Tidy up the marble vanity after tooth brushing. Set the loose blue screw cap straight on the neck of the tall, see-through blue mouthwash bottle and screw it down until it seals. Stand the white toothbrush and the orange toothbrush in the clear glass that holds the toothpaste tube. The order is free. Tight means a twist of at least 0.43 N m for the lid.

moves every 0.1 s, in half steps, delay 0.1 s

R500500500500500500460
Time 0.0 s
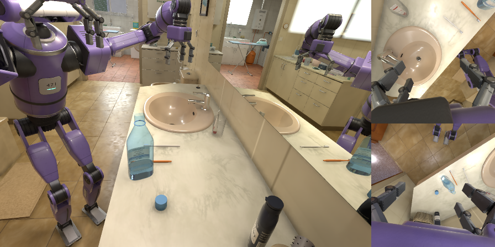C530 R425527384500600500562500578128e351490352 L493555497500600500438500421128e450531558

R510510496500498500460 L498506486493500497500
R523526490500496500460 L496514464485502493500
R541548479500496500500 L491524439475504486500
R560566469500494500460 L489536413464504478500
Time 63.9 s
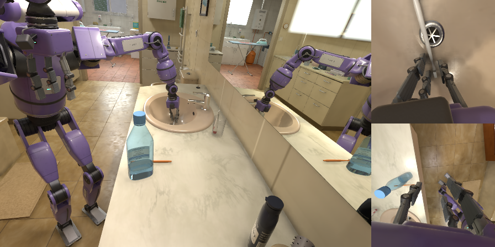C530 R413558382500600500402500518060e339499342 L494676579514599508401514509026e454539557

L502500500
hold
hold
L500500500
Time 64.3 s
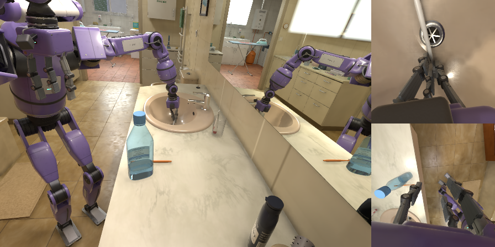C530 R413558382500600500402500518060e339499342 L494676579515599508401514509009e454539557

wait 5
L498488498
L495470497
L493450497
L491438495
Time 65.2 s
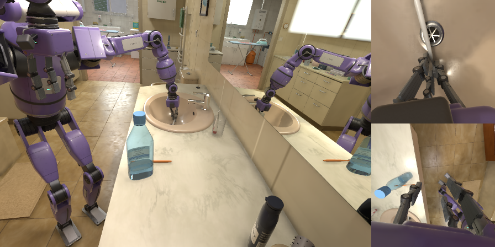C530 R413558382500600500402500518060e339499342 L494672579515599508401514509009e452533558

L491440495
L493450495
L495468497
L498486498
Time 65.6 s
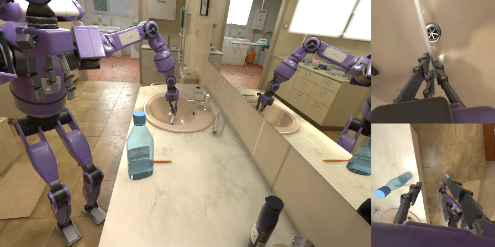C530 R413558382500600500402500518060e339499342 L492660578515599508401514509009e446524560

L500498498
hold
hold
L495480495501500504500
L488454488501500508500
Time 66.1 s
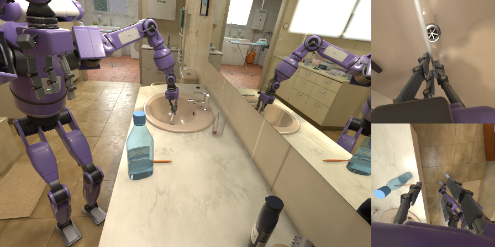C530 R413558382500600500402500518060e339499342 L492659578515599508401514509009e445524560

L486430478504500510500
L490418463508504509500
L503416449513510506500e478436475
L519420434516516501500
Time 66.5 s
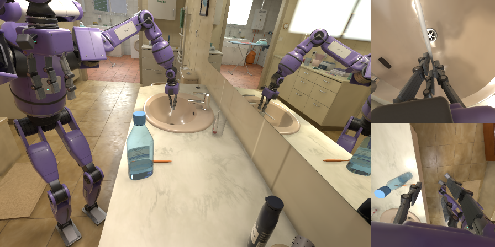C530 R413558382500600500402500518060e339499342 L489643572509599512401507512009e438509558

L533432421520520497500
L542442416521524492500
L548450413523526490500
L550452412522528488500
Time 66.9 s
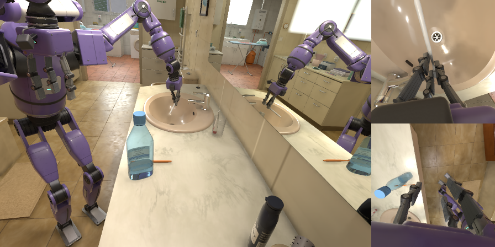C530 R413558382500600500402500518060e339499343 L497628555516595526405508529009e438502552

L550452412522528488500
L550450412522526488500
L550450412524526488500
L550452412524528488500
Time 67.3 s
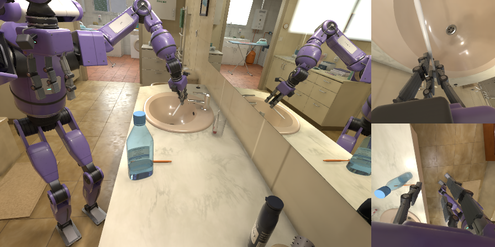C530 R413558382500600500402500518060e339499342 L508617535531587538414509550009e443506551

L552452414524528486500
L554452416524526486500
L557450419526526483500
L562448422527526481500
